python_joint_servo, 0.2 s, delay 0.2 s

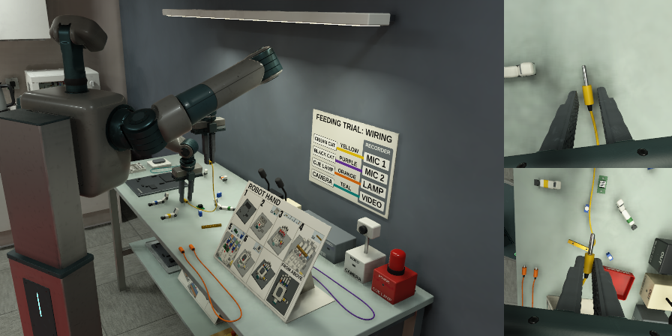R joints 119 31 -124 118 105 -66 16, 521 -161 1069, -2 -3 -100, 86 -51 0, 13. L joints 76 11 -105 82 70 -79 139, 623 41 819, 9 17 -98, 88 -47 0, 29. Torso joints 788. Base. Camera -859 -1070 1638, 83 43 -34, 47 -88 1
right.servo_j([2.071, 0.549, -2.161, 2.053, 1.839, -1.153, 0.282])
right.gripper.move(0.013)
left.servo_j([1.331, 0.200, -1.841, 1.439, 1.229, -1.373, 2.422])
left.gripper.move(0.029)
torso.move(0.788)
base.move(0.000, 0.000, 0.000)

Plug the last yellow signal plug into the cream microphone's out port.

right.gripper.move(0.000)
left.servo_j([1.329, 0.199, -1.842, 1.437, 1.228, -1.372, 2.421])
left.gripper.move(0.000)
